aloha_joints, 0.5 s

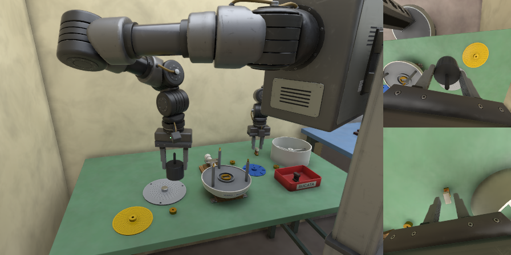R joints 70 39 -114 85 -52 -13 -11, 473 -328 49, 0 0 -100, -55 -84 0, 32. L joints 92 48 -121 136 -68 -19 131, 341 308 221, 0 0 -100, 68 73 0, 57. Torso joints 914. Base. Camera -210 676 596, 73 -58 -35, -62 -78 0
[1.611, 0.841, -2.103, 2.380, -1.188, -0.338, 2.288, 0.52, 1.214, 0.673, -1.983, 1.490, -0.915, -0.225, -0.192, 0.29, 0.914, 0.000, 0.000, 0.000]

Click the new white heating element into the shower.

[1.611, 0.842, -2.103, 2.380, -1.188, -0.337, 2.288, 0.43, 1.196, 0.664, -1.986, 1.463, -0.897, -0.223, -0.208, 0.00, 0.914, 0.000, 0.000, 0.000]
